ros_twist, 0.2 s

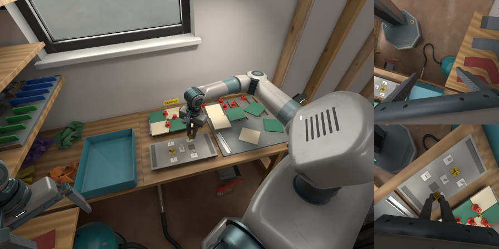R 568 -104 122, 10 2 -99, 94 31 11, 22. L 435 480 315, 0 0 -100, 0 100 0, 128. Base. Camera 88 289 817, 56 -43 -70, -65 -75 -6

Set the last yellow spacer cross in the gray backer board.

right_twist: {linear: {x: -0.014, y: 0.025, z: -0.141}, angular: {x: 0.00, y: 0.00, z: 0.00}}
right_gripper: {position: 0.000}
left_twist: {linear: {x: 0.000, y: 0.002, z: -0.001}, angular: {x: 0.00, y: 0.00, z: 0.00}}
left_gripper: {position: 0.128}
cmd_vel: {linear: {x: 0.000, y: 0.000}, angular: {z: 0.00}}
